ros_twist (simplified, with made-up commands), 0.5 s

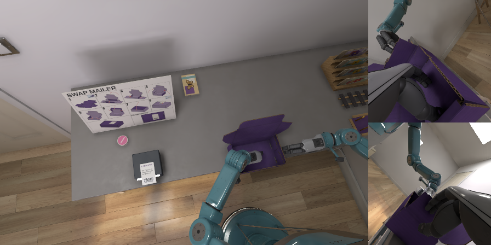R 455 -133 898, 18 55 -82, 7 82 57, 34, tips 14 22 125, 21 71 125, 4 73 126. L 493 22 817, 24 -5 -97, 13 99 -2, 61, tips 13 -9 124, 20 -85 125, 4 -86 125. Base. Camera 386 373 1812, 34 -11 -93, -31 -95 0

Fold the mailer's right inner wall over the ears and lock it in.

right_twist: {linear: {x: 0.001, y: 0.055, z: -0.051}, angular: {x: -0.26, y: -0.19, z: 0.03}}
right_gripper: {position: 0.034}
right_thumb: {thumb_x: 0.000, thumb_y: 0.000, thumb_z: 0.000}
right_index: {index_x: 0.001, index_y: 0.002, index_z: 0.001}
right_middle: {middle_x: 0.000, middle_y: -0.002, middle_z: 0.000}
left_twist: {linear: {x: 0.000, y: 0.000, z: 0.000}, angular: {x: 0.00, y: 0.00, z: 0.00}}
left_gripper: {position: 0.062}
left_thumb: {thumb_x: 0.000, thumb_y: 0.000, thumb_z: 0.000}
left_index: {index_x: 0.000, index_y: 0.000, index_z: 0.000}
left_middle: {middle_x: 0.000, middle_y: 0.000, middle_z: 0.000}
cmd_vel: {linear: {x: 0.000, y: 0.000}, angular: {z: 0.000}}
